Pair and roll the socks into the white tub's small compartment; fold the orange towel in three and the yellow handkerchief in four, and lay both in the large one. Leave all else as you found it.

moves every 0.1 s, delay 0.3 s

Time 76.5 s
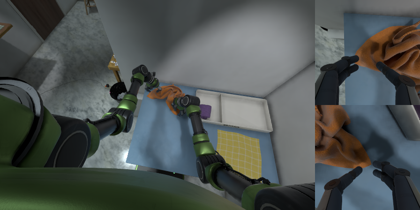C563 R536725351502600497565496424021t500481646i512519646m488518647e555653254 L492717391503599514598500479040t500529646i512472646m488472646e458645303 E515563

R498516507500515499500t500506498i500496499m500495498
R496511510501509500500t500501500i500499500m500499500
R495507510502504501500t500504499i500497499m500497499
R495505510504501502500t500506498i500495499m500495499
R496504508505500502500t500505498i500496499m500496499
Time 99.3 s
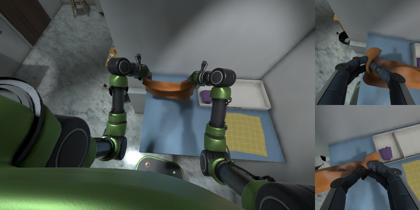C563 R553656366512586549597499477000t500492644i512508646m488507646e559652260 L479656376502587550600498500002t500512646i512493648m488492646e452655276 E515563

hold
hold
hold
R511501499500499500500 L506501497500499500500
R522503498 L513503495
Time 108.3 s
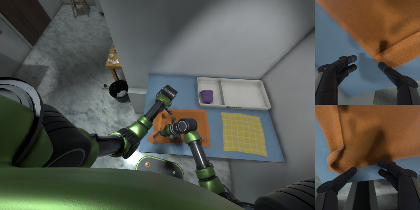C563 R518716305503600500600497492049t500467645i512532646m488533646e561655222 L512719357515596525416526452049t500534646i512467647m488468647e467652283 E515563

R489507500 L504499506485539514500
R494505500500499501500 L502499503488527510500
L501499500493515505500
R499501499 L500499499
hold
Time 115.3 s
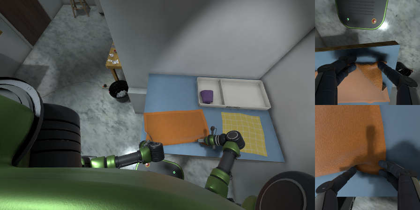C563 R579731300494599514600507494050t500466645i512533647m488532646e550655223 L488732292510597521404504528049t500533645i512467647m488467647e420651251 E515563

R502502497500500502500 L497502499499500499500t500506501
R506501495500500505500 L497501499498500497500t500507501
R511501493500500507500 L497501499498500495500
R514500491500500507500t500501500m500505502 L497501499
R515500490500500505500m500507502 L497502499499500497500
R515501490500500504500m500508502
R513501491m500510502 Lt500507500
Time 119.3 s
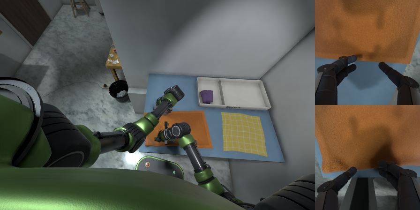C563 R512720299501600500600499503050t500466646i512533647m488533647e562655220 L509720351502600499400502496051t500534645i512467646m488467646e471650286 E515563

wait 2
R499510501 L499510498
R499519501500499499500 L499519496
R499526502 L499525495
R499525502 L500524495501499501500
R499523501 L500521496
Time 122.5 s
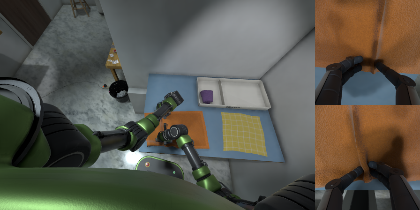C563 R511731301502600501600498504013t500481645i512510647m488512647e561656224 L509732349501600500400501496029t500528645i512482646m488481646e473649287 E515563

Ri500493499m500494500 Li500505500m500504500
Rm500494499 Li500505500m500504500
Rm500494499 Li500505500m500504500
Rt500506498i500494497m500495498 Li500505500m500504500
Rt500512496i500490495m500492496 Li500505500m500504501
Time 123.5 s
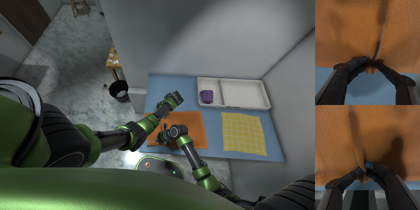C563 R511732301502600501600498504002t500484644i512503647m488502646e561656224 L509731350502600500400502496019t500528645i512493647m488491647e473649287 E515563

Lt500498500i500503499m500502499
Lt500491498i500507496m500506496
Lt500485496i500511494m500509495
Lt500486496m500509496
Lt500489497i500509496
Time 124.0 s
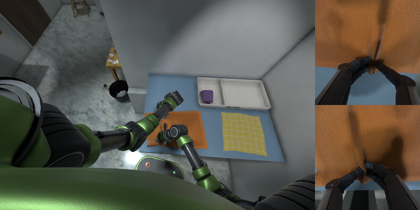C563 R511732300502600501600498504002t500484644i512503647m488502646e561656224 L509731350502600500400502496013t500528645i512499647m488498647e473649287 E515563

Lt500489497i500510496m500507497
R499502498 L498501499
Lm500508497
Lm500508496
hold
R499502498 L497501498t500488496
hold
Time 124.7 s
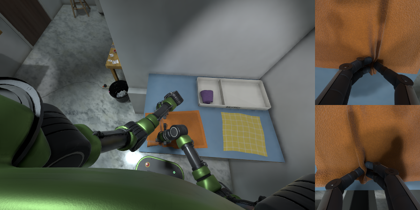C563 R511732300502600501600498504001t500485644i512503647m488502646e561656224 L509732349501600500400501496003t500522644i512502646m488502645e473649287 E515563

R499501498
L497501499
R498500498 L497500499
hold
Rt500511496 L497499499
R499500499
hold
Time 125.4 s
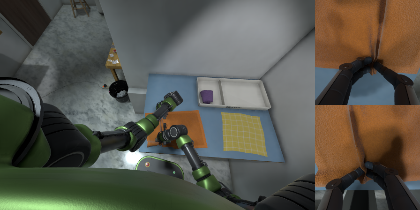C563 R511731300502600501600498504000t500485644i512503647m488502646e561656223 L509732349501600500400501496003t500522644i512502646m488502645e472649287 E515563

R500498499501499500500 L499498500501499500500
R503489502506497499500 L499489502506498499500
R508479505512495498500 L500479505512496498500
R515470509517493497500 L503470508518493497500
R522466512520490496500 L505466510521490497500
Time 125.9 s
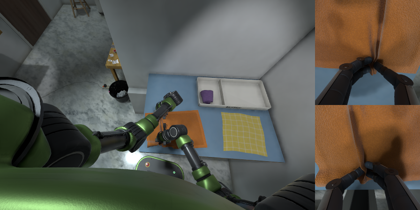C563 R511731300502600502600498505000t500485644i512503647m488502646e561655223 L508731349501600502400502495003t500522644i512502646m488502645e472650286 E515563

R528465515521488495500 L508465512521488496500
R533465518520486494500 L511465514520486495500
R538467520519485493500 L513467515518485493500i500509495
R541468521517484491500 L514468515517484492500
R544469522516484490500 L515469514516483491500
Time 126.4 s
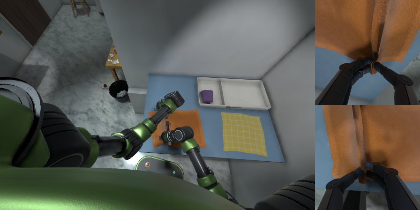C563 R520718307505596528598490518000t500485644i512503647m488501645e564654213 L511718354504596528402509483003t500522644i512502646m488502645e468652279 E515563

R545470523515483488500 L515470513516483490500
R547471524514483487500 L516471512514483488500
R547471526512483486500 L517472511513483487500
R548472527511483485500 L518473510512483486500
R548473527510483485500 L518474508511482486500
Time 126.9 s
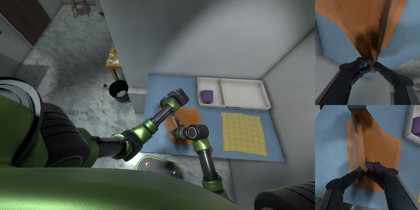C563 R538705317507586551589471535000t500485644i512503647m488501645e560653209 L517705361506586550410527464003t500522644i512503645m488502645e468653278 E515563

R548473528509483484500 L518474507510482485500
R547473528508483483500 L518474504509483484500t500489497
R545473529507483482500 L518474502508483483500
R544474528506484482500 L517475500507483483500
R541474528505484481500 L517475498505483482500
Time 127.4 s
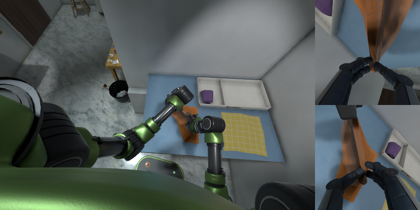C563 R557694329510575565570449549000t500485644i512503647m488501645e555655216 L524694364508576565429550450003t500521644i512503645m488502645e470652278 E515563

R539474528504484481500 L516475496504484482500t500489497
R536474528502484481500 L515475494503484481500
R532473527501484481500 L514474491502484481500
R528473526500484481500 L512474488501483481500m500509496
R523472524499484481500 L510474485499484481500
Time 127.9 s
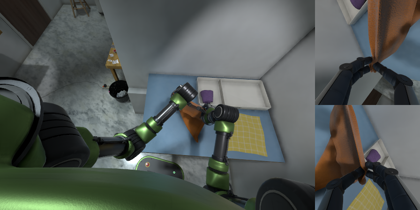C563 R574683341512568573541430558000t500486644i512503647m488501645e556656230 L532683364509568573457568441002t500521644i512502645m488501645e471652278 E515563

R517472522497484481500 L507473481498484481500
R511473518496485482500 L504474480497485482500
R506480512497490487500 L502481484497489487500
Ri500488494 Lt500489496
R500496501499498497500 L499496496
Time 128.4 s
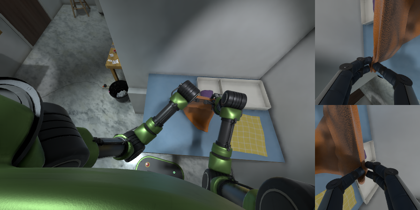C563 R583672351512566574508425566000t500486644i512503647m488501645e559655244 L536673358510566574491575434002t500521644i512502645m488501646e470652276 E515563

hold
hold
hold
hold
hold
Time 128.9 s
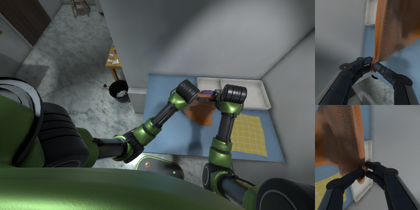C563 R584670353513567574500426567000t500486644i512502646m488501645e560655247 L536670356510567574499574433002t500521644i512502645m488501646e469653276 E515563

R499498499 L498499499
hold
hold
R499499499
hold
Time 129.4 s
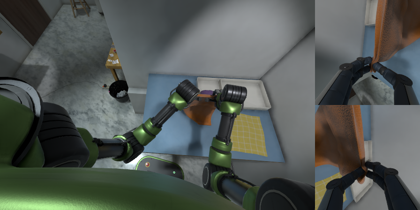C563 R584669353513567574500426567000t500486644i512502646m488501645e560655247 L536670356510567574499574433002t500521644i512502645m488501646e469653276 E515563

hold
R499497499 L499497499
R499491499e500492500 L499491498e501492500
R499482499e500483501 L499482499e501483501
R500473499e500475501 L499472499e501475501
R499467498e501472503 L499466499e502472502
R499467499e501472503 L499467499e502472502
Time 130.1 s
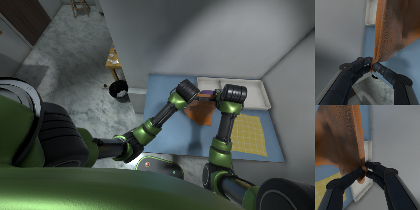C563 R584669353513567574500426567000t500486644i512502646m488501645e560655247 L536670356510567574499574433002t500521644i512502645m488501646e469653276 E515563

R499470499e500473502 L499470499e501472501
R500472499e500473501 L499472499e501472501
R500475499e500473499 L499476499e500473500
R500482499e499476498 L499482499e499476499
hold
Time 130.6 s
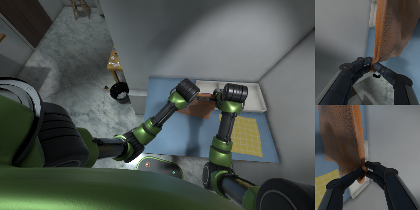C563 R584668353513567574500426567000t500486644i512502646m488501645e560655247 L536668356510567574499574433002t500521644i512502645m488501646e470652276 E515563

hold
hold
hold
hold
hold
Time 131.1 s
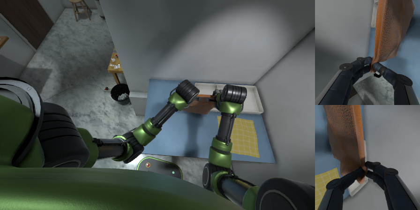C563 R584670353513567573500426567000t500486644i512502646m488501645e560655246 L536670356510567574499574433002t500521644i512502645m488501646e469653276 E515563

hold
B501496500
B503488500
B505479501
B507470501
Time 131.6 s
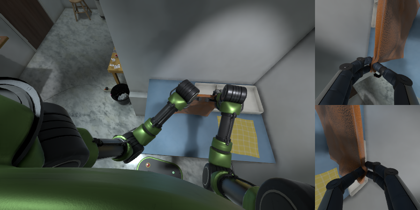C563 R584669353513567574500426567000t500486644i512502646m488501645e560655246 L536670356510567574499574433002t500521644i512502645m488501646e470653276 E515563

B508461501
B510453500
B512447501
B513442501
L500500499500499500500 B514438502
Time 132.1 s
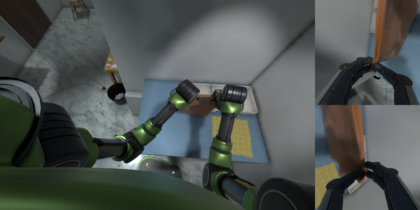C563 R585669353513567573500426567000t500486644i512502646m488501645e559655246 L537670356510567574499574433002t500521644i512502645m488501646e468653276 E515563

B515435501
B515434501
L500499499 B515434501
B514436502
B514438502
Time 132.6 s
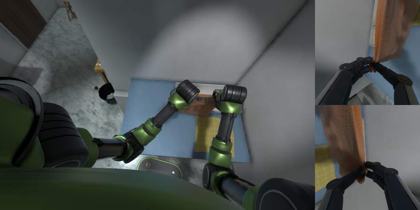C563 R584669353513567574500426567000t500486644i512502646m488501645e560655246 L536670356509567574499574433002t500521644i512502645m488501646e470653276 E515563

B513442501
B512447501
B510454501
B509462501
B507470501
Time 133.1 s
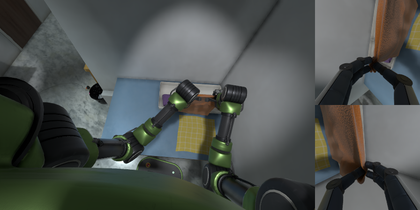C563 R584670353512567574500426567000t500486644i512502646m488501645e559655247 L535670356509567574499574433002t500521644i512502645m488501646e468653276 E515563

B505479500
B502488500
B504496500
B512498500
B526497498
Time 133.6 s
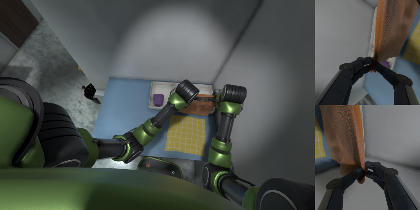C563 R583670353512567574500426567000t500486644i512502646m488501645e558655246 L535670356509567574499574433002t500521644i512502645m488501646e467653275 E515563

B537495498
B544494498
B544494498
B537495497
B524497498
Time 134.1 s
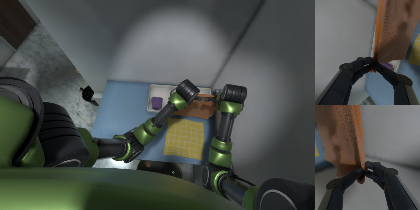C563 R585669354513566574500426567000t500486644i512502646m488501645e561655248 L537670357509567574499574433002t500521644i512502645m488501646e471653277 E515563

hold
R494494490
hold
hold
hold
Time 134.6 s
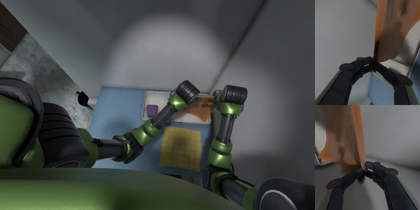C563 R583670351513567573500426567000t500486644i512502646m488501645e559655243 L535670354509567574499574433002t500521644i512502645m488501646e468653273 E515563

hold
hold
hold
hold
hold
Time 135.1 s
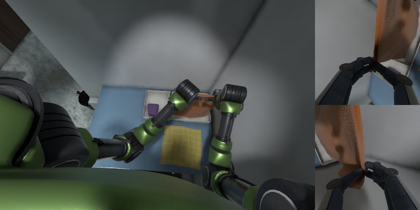C563 R584670353513567573500426567000t500486644i512502646m488501645e560655246 L536670356509567573499574433002t500521644i512502645m488501646e469652275 E515563

hold
hold
hold
hold
hold
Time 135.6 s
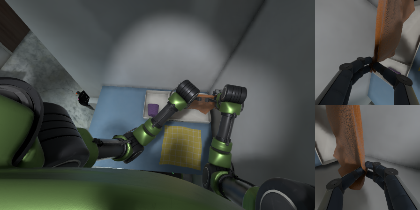C563 R584669353513566574500426567000t500486644i512502646m488501645e560655247 L536670356509567574499574433002t500521644i512502645m488501646e470653276 E515563

hold
hold
L499499498
hold
hold
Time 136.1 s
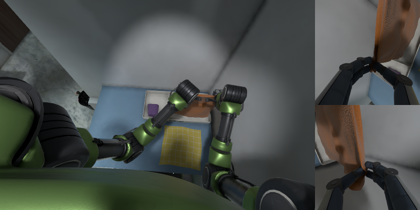C563 R584669353513567574500426567000t500486644i512502646m488501645e560655246 L536670356509567574499574433002t500521644i512502645m488501646e469653276 E515563

hold
hold
hold
R499499498
hold
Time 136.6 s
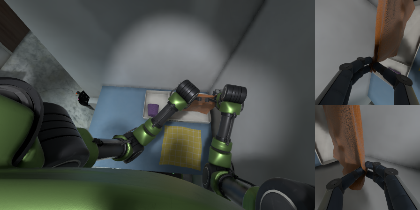C563 R584670353513567574500426567000t500486644i512502646m488501645e560655246 L536670356509567574499574433002t500521644i512502645m488501646e469653275 E515563

hold
hold
hold
hold
hold
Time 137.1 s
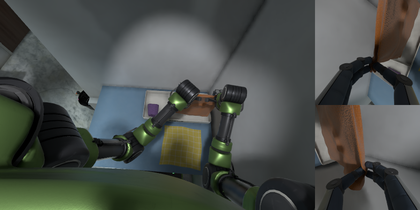C563 R584669353513567574500426567000t500486644i512502646m488501645e560655246 L536670356509567574499574433002t500521644i512502645m488501646e469653276 E515563

hold
hold
hold
hold
hold
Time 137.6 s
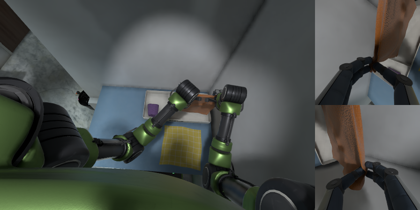C563 R584669353513567574500426567000t500486644i512502646m488501645e560655246 L536670356509567574499574433002t500521644i512502645m488501646e469653276 E515563

hold
hold
hold
hold
hold
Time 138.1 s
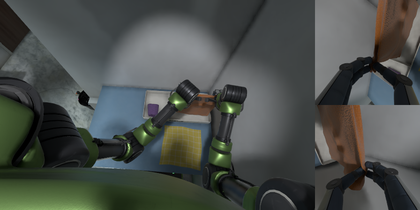C563 R584670353513567574500426567000t500486644i512502646m488501645e560655246 L536670356509567574499574433002t500521644i512502645m488501646e469653276 E515563

hold
hold
hold
R499499499
hold
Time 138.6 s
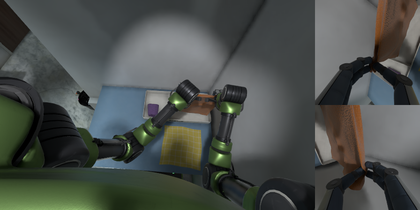C563 R584670353513567574500426567000t500486644i512502646m488501645e560655246 L536670356509567574499574433002t500521644i512502645m488501646e469653276 E515563

hold
hold
hold
hold
hold
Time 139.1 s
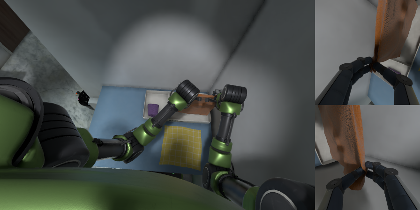C563 R584669353513567574500426567000t500486644i512502646m488501645e560655246 L536670356509567574499574433002t500521644i512502645m488501646e469653276 E515563

hold
hold
hold
hold
hold
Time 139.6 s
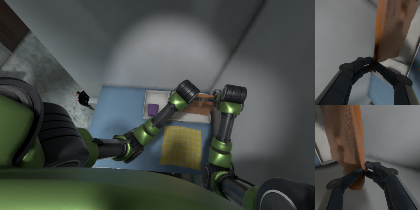C563 R584669353513567574500426567000t500486644i512502646m488501645e560655246 L536670356509567574499574433002t500521644i512502645m488501646e469653276 E515563

hold
hold
hold
hold
hold
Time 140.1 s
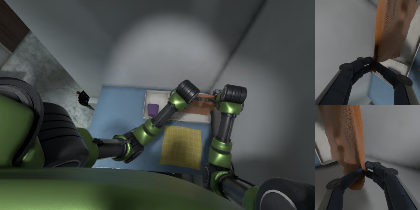C563 R584669353513567574500426567000t500486644i512502646m488501645e560655246 L536670356509567574499574433002t500521644i512502645m488501646e469653276 E515563

hold
hold
R498512508498500500500 L497511508498500500500
R497524517496500500500 L496522517496500500500
R496533526494500500500 L496532526494500500500
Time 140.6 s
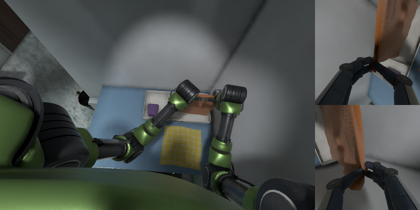C563 R584669353513567574500426567000t500486644i512502646m488501645e560655246 L536670356509567574499574433002t500521644i512502645m488501646e469653276 E515563

R497535530494500501500 L497534530494500500500
R497535532494500501500 L497535531494500500500
R498534531494500501500 L498534531494500500500
R499533531494500500500 L498533531494500500500
R499532531495500500500 L499532531494500500500
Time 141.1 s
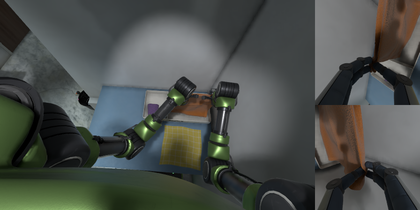C563 R583682362512572569500431572000t500486644i512502646m488501645e561653255 L535682365509572569499569428002t500521644i512503645m488501645e471651280 E515563

R500532532495500500500 L499532532495500500500
R500532533495500500500 L500532533495500500500
R501531534495500500500 L500532534496500500500
R501531534496500501500 L501531534496500500500
R501531534497500501500 L501531533497500500500
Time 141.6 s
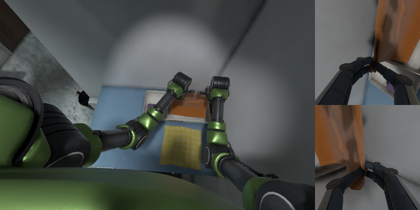C563 R583696376512577563501437577000t500486644i512502646m488501645e563648269 L535696379509577563499563422002t500521644i512503645m488502645e475647290 E515563

R501531534497500500500 L501530533497500500500
R501530533498500500500 L501530533
R501530530 L501530531
R501532517501500500500 L500533518
R500536501502500500500 L498536502502500500500
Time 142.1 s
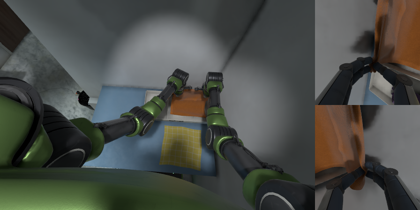C563 R584709390512580559501441580000t500485644i512502646m488501645e565638287 L536709393508580559499559420002t500521644i512503645m488502645e482638304 E515563

R498537485 L497537486
R498535476502500500500 L497536475
R497533469500500500500 L497533470
R497531467498500500500 L497531467498501500500
R497529466496500500500 L497529466496501500500
